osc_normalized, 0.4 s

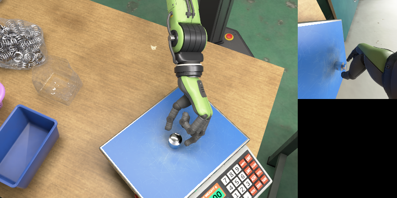R 578 -438 159, 36 -68 -63, 88 47 0, 27, tips 15 18 124, 15 76 125, 6 43 74, -10 41 66. Camera 822 -598 863, -45 16 -88, 34 94 -1

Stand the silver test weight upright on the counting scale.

[-0.244, 0.231, 0.331, 0.047, 0.030, 0.034, 0.45, 0.000, 0.000, 0.000, 0.000, 0.000, 0.000, 0.000, 0.000, 0.000, 0.000, 0.000, 0.000]
